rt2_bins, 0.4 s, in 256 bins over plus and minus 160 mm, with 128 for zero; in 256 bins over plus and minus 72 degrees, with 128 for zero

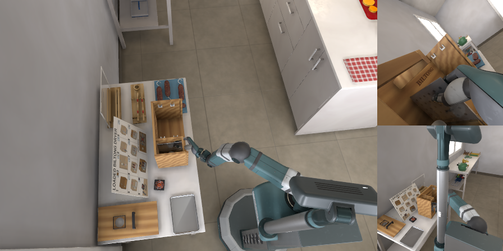R 445 567 908, 0 100 -5, 100 0 4, 1, tips 16 40 125, 21 56 126, 4 55 126. Base. Camera -96 552 2426, 40 -4 -92, -8 -100 1

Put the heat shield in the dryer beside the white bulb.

0 128 128 128 128 128 128 246 128 123 129 128 130 129 128 130 128 128 128 128
